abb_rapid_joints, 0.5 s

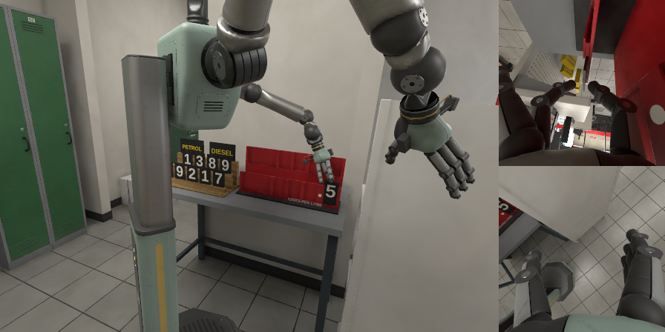R joints 17 142 -69 126 7 16 -159, 355 -564 382, 58 8 -81, 0 -100 -10, 126, tips 0 -75 145, 23 74 147, 0 74 147, -23 74 147. L joints 79 11 -107 57 -40 10 -4, 681 -41 151, 19 -46 -87, 83 55 -11, 18, tips 0 19 145, 23 -102 129, 0 -17 147, -23 -102 129. Torso joints 891. Base. Camera -239 -831 529, 49 82 -28, 86 -50 4
T_ROB_R: MoveAbsJ [16.6,141.9,-68.7,126.4,7.0,16.1,-158.6], vmax, fine, tool0;
T_ROB_R: g_MoveTo 126.1;
T_ROB_R: Set_thumb [0.0,-75.3,145.1];
T_ROB_R: Set_index [23.0,73.6,146.7];
T_ROB_R: Set_middle [0.0,73.6,146.7];
T_ROB_R: Set_ring [-23.0,73.6,146.7];
T_ROB_L: MoveAbsJ [79.1,10.7,-106.5,57.3,-39.8,10.0,-4.0], vmax, fine, tool0;
T_ROB_L: g_MoveTo 18.1;
T_ROB_L: Set_thumb [0.0,18.8,145.1];
T_ROB_L: Set_index [23.0,-102.1,129.5];
T_ROB_L: Set_middle [0.0,-17.1,146.8];
T_ROB_L: Set_ring [-23.0,-102.1,129.3];
Set_torso [891.2];
Set_base [0.0,0.0,0.0];

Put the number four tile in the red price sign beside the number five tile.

T_ROB_R: MoveAbsJ [16.6,141.8,-68.8,126.4,7.0,16.0,-158.7], vmax, fine, tool0;
T_ROB_L: MoveAbsJ [78.2,34.0,-105.2,88.2,-31.3,-0.6,-5.3], vmax, fine, tool0;
T_ROB_L: g_MoveTo 18.0;
T_ROB_L: Set_thumb [0.0,18.3,145.0];
T_ROB_L: Set_index [23.0,-102.6,129.5];
T_ROB_L: Set_middle [0.0,-17.8,146.4];
T_ROB_L: Set_ring [-23.0,-101.8,129.6];
Set_torso [892.1];
Set_base [-0.1,0.2,0.0];
